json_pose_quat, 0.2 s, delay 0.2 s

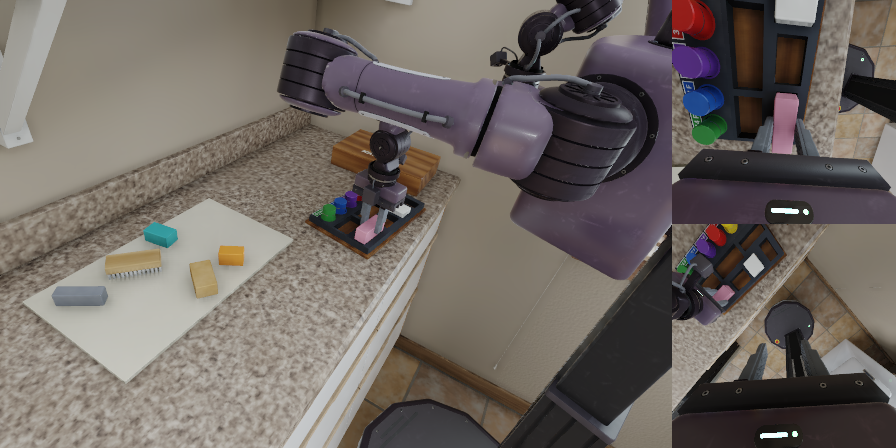R 268 -80 291, 0 0 -100, -39 -92 0, 48. L 413 73 54, 0 0 -100, -98 -19 0, 29. Base. Camera -37 670 577, 56 -59 -59, -65 -75 13
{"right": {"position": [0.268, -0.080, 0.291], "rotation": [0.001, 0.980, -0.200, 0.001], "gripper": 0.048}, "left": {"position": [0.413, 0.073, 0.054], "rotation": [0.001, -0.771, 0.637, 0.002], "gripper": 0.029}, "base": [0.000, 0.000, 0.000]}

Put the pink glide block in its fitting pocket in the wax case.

{"left": {"position": [0.413, 0.072, 0.046], "gripper": 0.000}}
